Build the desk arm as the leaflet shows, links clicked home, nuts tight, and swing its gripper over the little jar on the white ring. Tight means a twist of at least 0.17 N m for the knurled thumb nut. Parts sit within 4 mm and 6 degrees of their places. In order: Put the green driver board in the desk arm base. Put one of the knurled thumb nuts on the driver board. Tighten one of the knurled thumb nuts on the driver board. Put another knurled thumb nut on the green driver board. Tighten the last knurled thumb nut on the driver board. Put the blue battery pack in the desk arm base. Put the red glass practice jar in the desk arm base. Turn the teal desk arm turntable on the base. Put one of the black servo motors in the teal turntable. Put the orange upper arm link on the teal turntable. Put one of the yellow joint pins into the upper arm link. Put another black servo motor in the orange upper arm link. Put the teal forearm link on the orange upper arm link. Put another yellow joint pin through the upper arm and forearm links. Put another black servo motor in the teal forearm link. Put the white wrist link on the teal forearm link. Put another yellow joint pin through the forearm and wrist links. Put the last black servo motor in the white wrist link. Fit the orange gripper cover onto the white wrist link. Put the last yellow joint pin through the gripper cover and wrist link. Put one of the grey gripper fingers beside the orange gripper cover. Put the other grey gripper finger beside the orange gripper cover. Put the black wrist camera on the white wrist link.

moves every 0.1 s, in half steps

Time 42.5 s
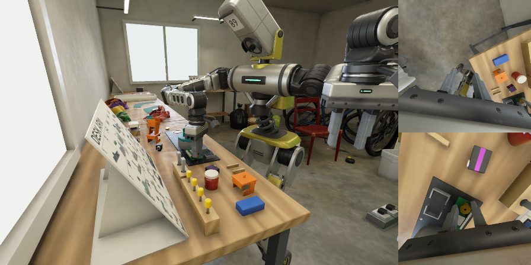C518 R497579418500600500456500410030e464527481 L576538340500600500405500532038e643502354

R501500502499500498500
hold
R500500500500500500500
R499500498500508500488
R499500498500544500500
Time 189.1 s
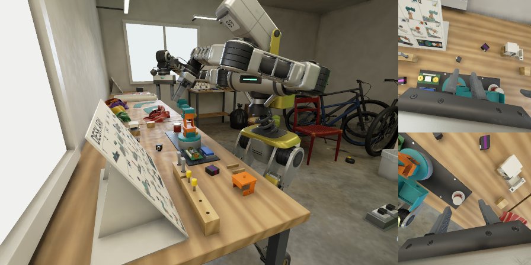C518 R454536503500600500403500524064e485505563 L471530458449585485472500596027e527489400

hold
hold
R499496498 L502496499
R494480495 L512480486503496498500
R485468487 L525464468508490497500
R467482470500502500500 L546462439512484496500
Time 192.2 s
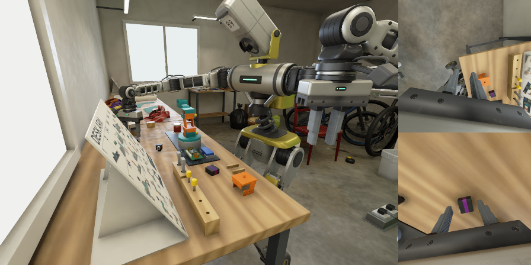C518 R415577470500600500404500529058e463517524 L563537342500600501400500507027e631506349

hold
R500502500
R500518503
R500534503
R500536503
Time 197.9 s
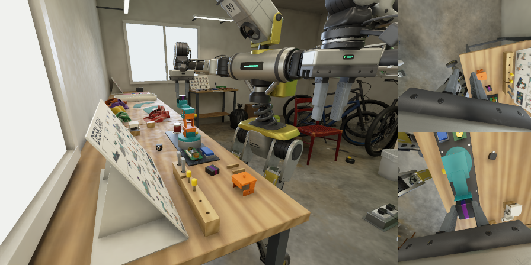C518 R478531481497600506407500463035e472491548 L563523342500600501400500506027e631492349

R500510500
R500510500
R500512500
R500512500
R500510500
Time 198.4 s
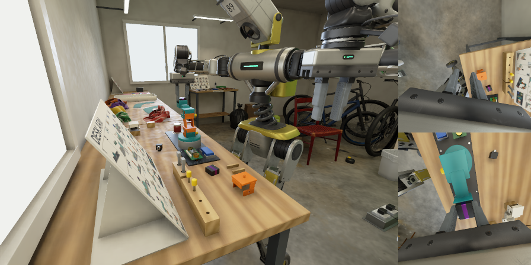C518 R478534482497600506407499463035e473492548 L563523342500600501400500506027e631492349

R500510500
R500510500
R500510500
R500508500
R500504500
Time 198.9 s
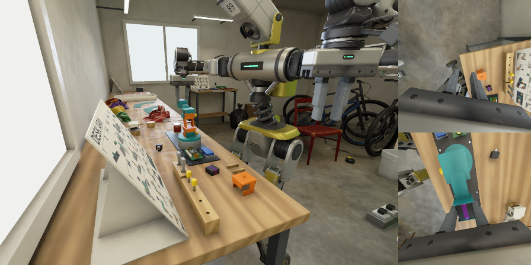C518 R478536482497600507407500463035e473493549 L563523342500600501400500506027e631492349

hold
hold
R500500500
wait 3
R500500500500500500514
R500500500500500500512
hold
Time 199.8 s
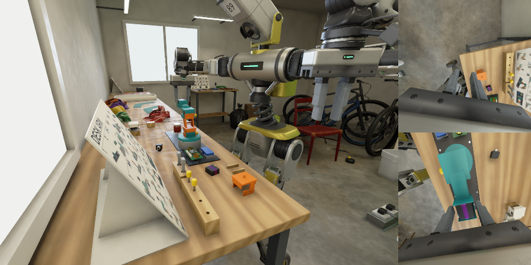C518 R478536482497600507407500463047e473493549 L563523342500600501400500506027e631492349

hold
R500492500
R499470498
R490452500
R468452507
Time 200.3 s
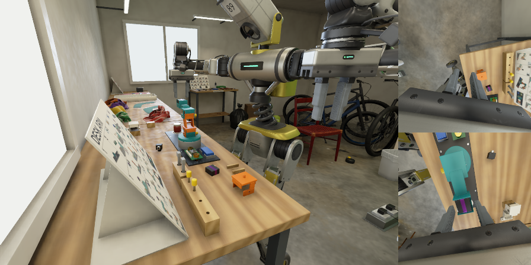C518 R476529482497600506407499463047e472492548 L563523342500600501400500506027e631492349

R440466514499500498500
R409484523
R389502530499500498528
R383516532497500500500
R383526532497500500500
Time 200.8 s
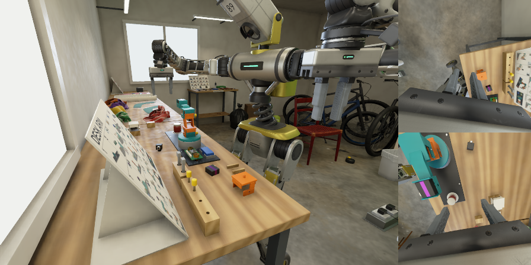C518 R450528489499600504407501463075e475492551 L563523342500600501400500506027e631492349

R383534532497500500500
R385542531
R386548530497500502500
R391554529e482504476
R398566526498502501500
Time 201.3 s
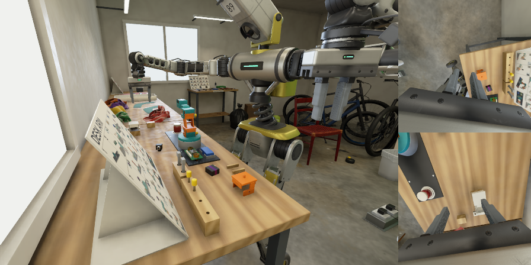C518 R419540497500600501407501463075e472495547 L563523342500600501400500506027e631492349

R412578523498502501500
R432594517498500501500
R456594512
R478578504
R493552501
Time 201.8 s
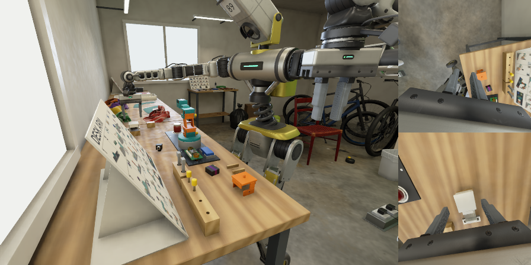C518 R406562501501600500407501464075e467501539 L563523342500600501400500506027e631492349

R497524500
hold
R500502500
hold
hold
hold
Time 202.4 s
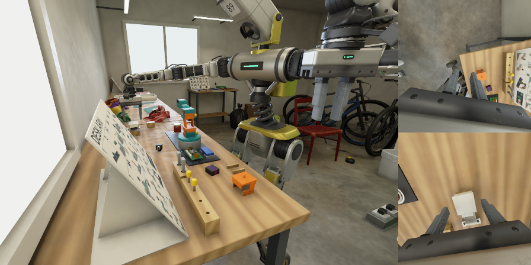C518 R406564501500600500407500464075e467502538 L563523342500600501400500506027e631492349

R500520500
R500542500
R501548502
R501540502
R500522500
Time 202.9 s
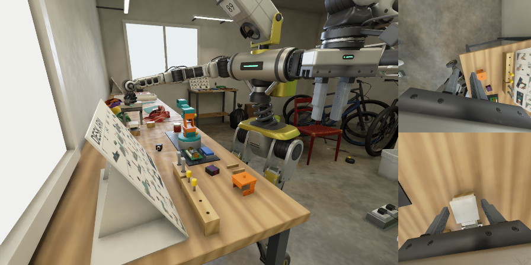C518 R406573501500600500407500464075e467505537 L563523342500600501400500506027e631492349

hold
hold
R500498500500500500460
R500500500500500500460
R500500500500500500460
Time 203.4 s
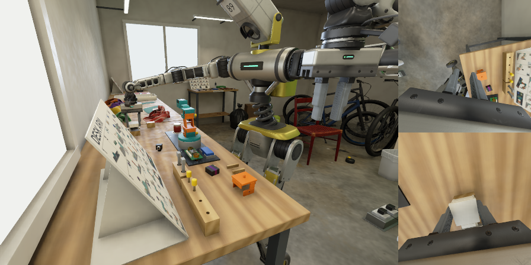C518 R406574501500600500407500464053e467506537 L563523342500600501400500506027e631492349

R500500500500500500490
R500500500497500500490
R500500500497500500490
R499502498500500500500
hold
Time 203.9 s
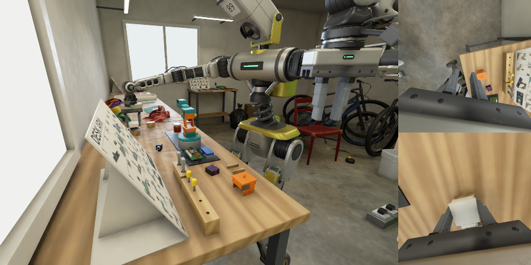C518 R406574501500600500407500464053e467506537 L563523342500600501400500506027e631492349

hold
hold
hold
R501470502
R506436501
R522406496498500501500
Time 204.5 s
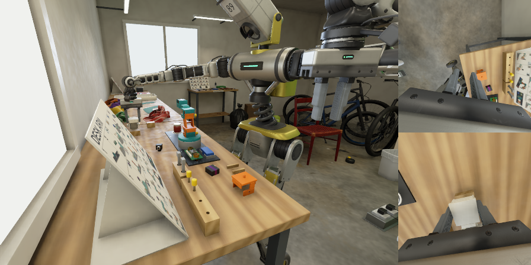C518 R407565501500600500407500464053e468503539 L563523342500600501400500506027e631492349

R541394488498500501500
R565394483500500503500
R584404478500500503500
R596414476498500501500
R603422473498500501500
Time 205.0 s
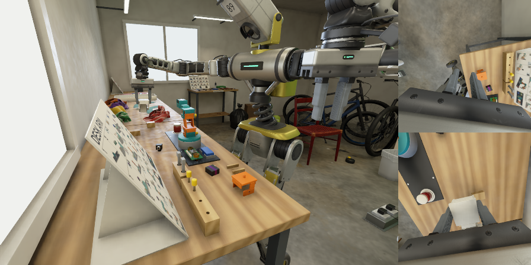C518 R428538496496600499407496464053e474496551 L563523342500600501400500506027e631492349

R608428472498500501500
R609432471498500501500
R612438471498500501500
R615444469498500501500
R618452469498500501500e498480494
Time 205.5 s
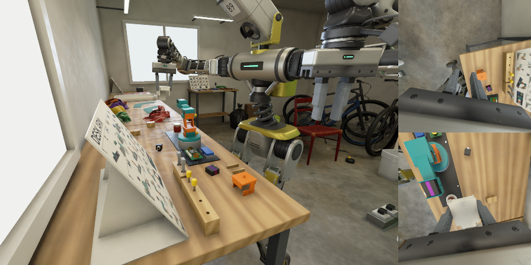C518 R458521488493600497407492464053e477492555 L563523342500600501400500506027e631492349

R616464470498500501500
R602488474
R578512480500500500500
R547532486
R522540493
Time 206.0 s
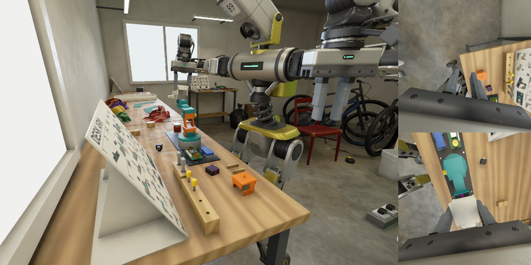C518 R478522482491600496407490464053e475490552 L563523342500600501400500506027e631492349

R508528497
R502510499
hold
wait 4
R498498501
R497498502
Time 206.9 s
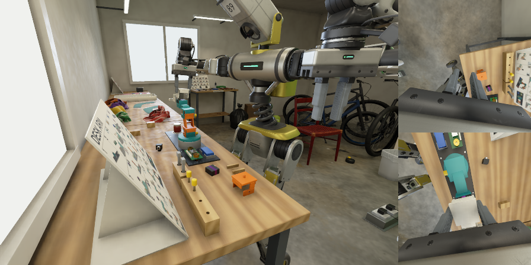C518 R479525482491600496407491464053e476491553 L563523342500600501400500506027e631492349

R497502502
R498506501
R500510500
R500512500
R501512502
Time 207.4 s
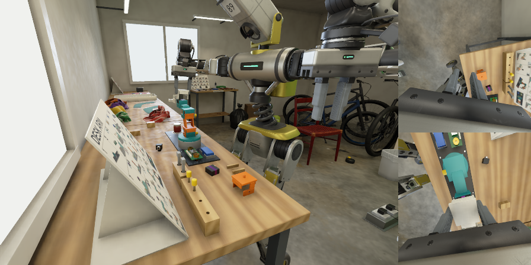C518 R478527482491600496407491464053e476491554 L563523342500600501400500506027e631492349

R501512502
R501510502
R500510500
R500512500
R500512500
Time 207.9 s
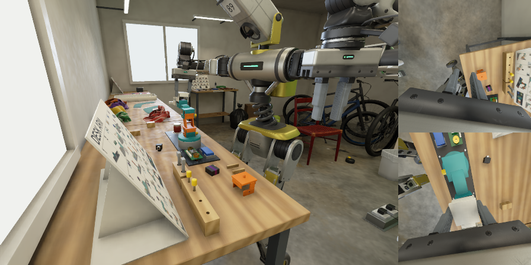C518 R478530483491600496407491464053e477492554 L563523342500600501400500506027e631492349

R500510500
R497504500
R496502498
R496502498502498496500
R497502500504498492500
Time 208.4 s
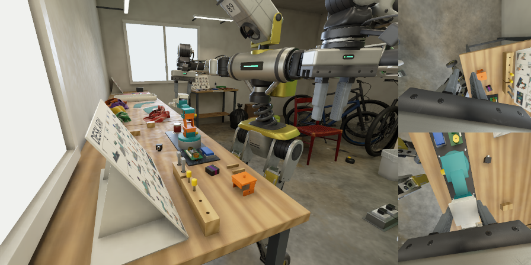C518 R478531482493600497407492464053e477493554 L563523342500600501400500506027e631492349

R497504500505498491500
R497508500505500491500
R499510498
R502510499
R502510499
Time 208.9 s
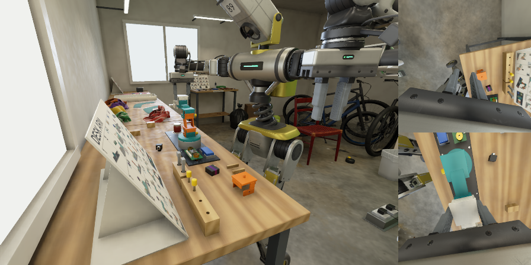C518 R478534482499600500407499463053e476493553 L563523342500600501400500506027e631492349

R500510500
R498508501502500499500
R500508500
R500508500
R500510500
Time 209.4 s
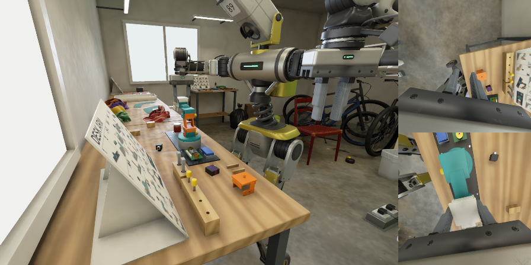C518 R478536482500600500407500463053e476494553 L563523342500600501400500506027e631492349

R500510500
R500508500
hold
hold
R500500500
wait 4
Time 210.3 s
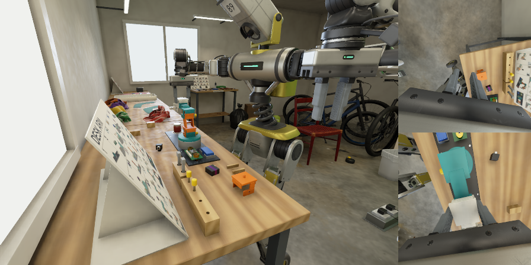C518 R478537482500600501407500463053e476494553 L563523342500600501400500506027e631492349

R500500500500500500514
R500500500500500500511
hold
hold
R500492500
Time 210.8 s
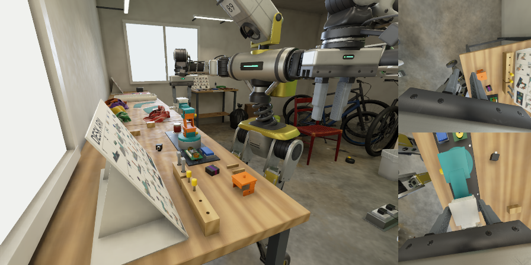C518 R478537482500600501407500463064e476494553 L563523342500600501400500506027e631492349

R500476500
R500456500
R500438500
R500440500
R500456500500500500500
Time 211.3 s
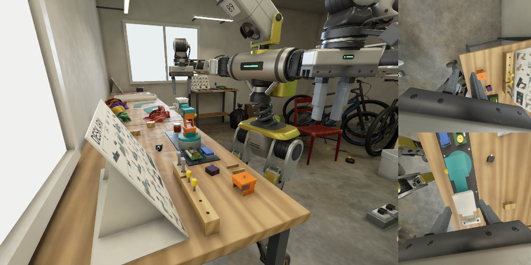C518 R478525482500600500407500463064e474491551 L563523342500600501400500506027e631492349

R500476500
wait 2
R500500500
hold
B500500497
B498500487
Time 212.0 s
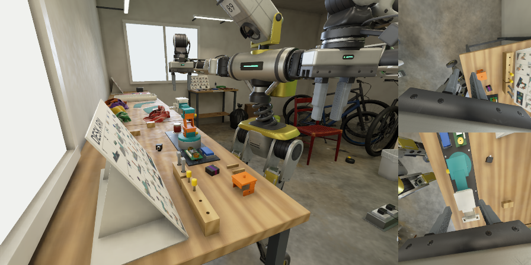C518 R478522483500600500407500464064e474491550 L563523342500600501400500506027e630492349

B496500473
B494500459
R500500503 L498500501 B492500447
B491501438
R501500502 L498500501 B491501432
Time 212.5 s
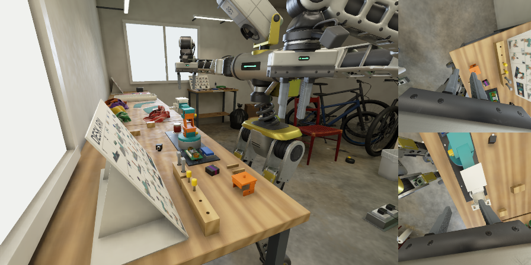C518 R484522501500600500402500479064e492491568 L545523347501600501403500523027e613492343

L498500501500502500500 B490501428
B490500428
R501500502 B490500430
B491501436
B492501444
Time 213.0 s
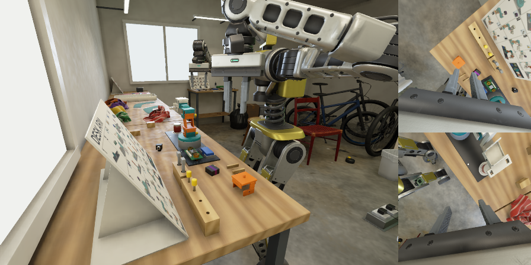C518 R501522526500600500400500506064e526491589 L519523363501600500413501549027e583492340

L500500497 B494500455
R499500498 L502500499 B495500467
B497500481
R499500498
L500500497500498500500
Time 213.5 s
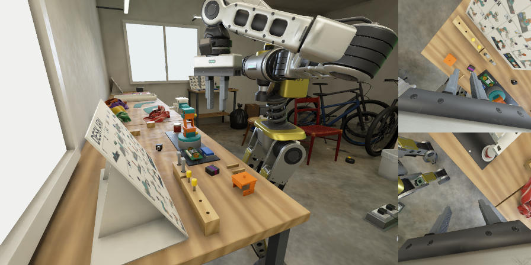C518 R510522535500600500401500517064e541491595 L510523370501600500418500558027e571492342

hold
R500500500
hold
hold
R494488515500508500500 L498498494502488506500
R487476535500518500500 L499498488505474514500
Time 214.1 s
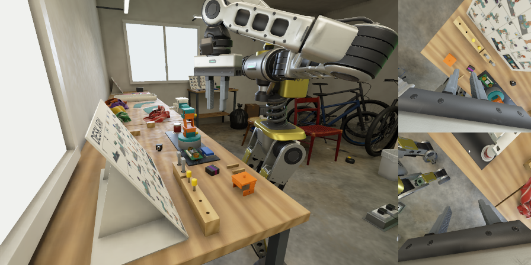C518 R509521536500600501402500519064e541490595 L510523370499600501416499554027e572492341

R477480566500532500500 L498518481512458521500
R470492592500544500500 L496542475516444528506
R466506603500550500500 L495558474525434532500
R468514599500550500500 L493560475531430534500
R475524572500538500500e523504507 L492560476537430532500e594506523
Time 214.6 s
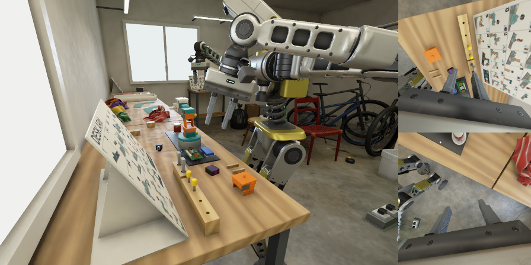C518 R501520559500600500417501555064e554492599 L509534363470595512405470501033e595493343

R484528545501522502500e522504506 L491558479542430531500e584510526
R492518519501510502500e512502503 L491556479549432530500e572510528
R499506506e504500502 L492556481555436528500e560510525
Re500498500 L490558480558440526500e542518518
L488560481561446523500e527528515
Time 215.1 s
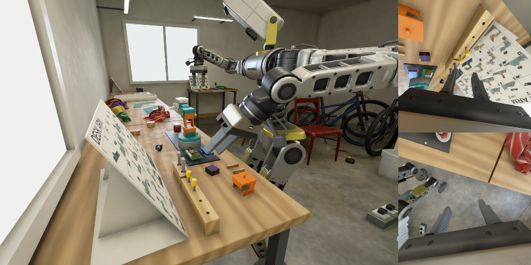C518 R499523565500600500423500564064e557492600 L506550358436574523436466431033e612496350

L485564484564452524500e514550512
L482564486562458521500e504572512
L479556493545470513500
L480544500529484508500
L487526503512494503500
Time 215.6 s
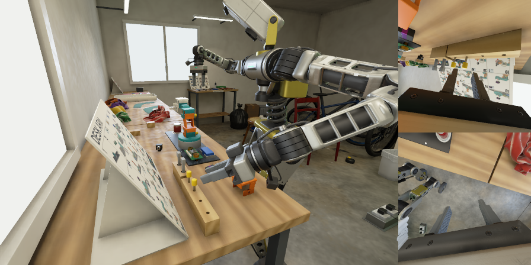C518 R499523565500600500423500564064e557492600 L502564355419551528466497406033e612512352

L497508502503498500500
L501500502
hold
hold
hold
hold
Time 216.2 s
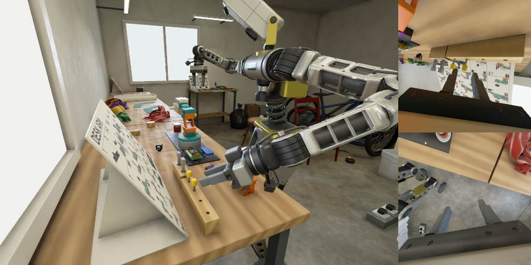C518 R499523565500600500423500564064e557492600 L501566355418549528467499405033e612512352

L484508505
L469514509
L466516511502498499500
L473514508
L485508504
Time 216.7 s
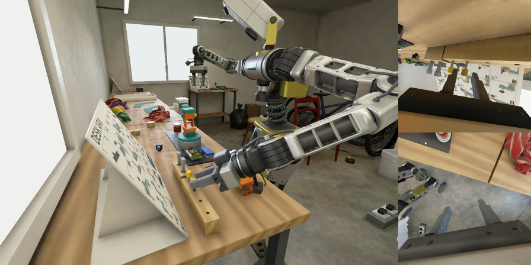C518 R499523565500600500423500564064e557492600 L494570358418550528468500405033e605512349

L496502501
hold
L500498500499500498468
hold
hold
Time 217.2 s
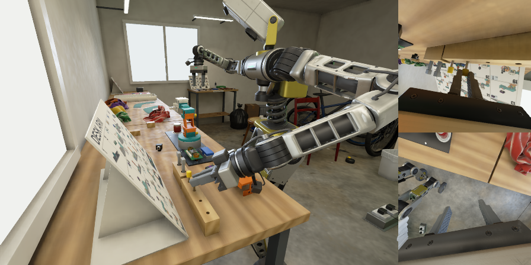C518 R499523565500600500423500564064e557492600 L494569358418550528468500405014e604511348

L500502500
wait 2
L500474500
L501446502e514472499
L505432509501502504500e521476504
L510432520502506509500e529488511
